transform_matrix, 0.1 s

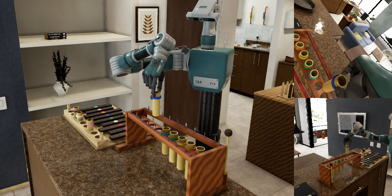R 521 -65 313, 1 1 -100, 100 1 1, 16, tips 15 25 124, 15 67 125, 7 45 63, -10 43 56, -22 42 51. Base. Camera 1519 430 663, -83 -45 -32, -48 88 1
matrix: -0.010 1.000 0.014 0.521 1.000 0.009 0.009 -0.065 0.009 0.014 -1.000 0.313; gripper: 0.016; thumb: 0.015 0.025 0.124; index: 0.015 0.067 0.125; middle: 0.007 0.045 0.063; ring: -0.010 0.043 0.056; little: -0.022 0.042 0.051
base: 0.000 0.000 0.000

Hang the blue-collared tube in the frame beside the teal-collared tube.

matrix: -0.012 1.000 0.018 0.527 1.000 0.012 0.013 -0.047 0.012 0.018 -1.000 0.286; gripper: 0.000; thumb: 0.016 0.038 0.121; index: 0.017 0.056 0.122; ring: -0.010 0.042 0.056; little: -0.021 0.041 0.052
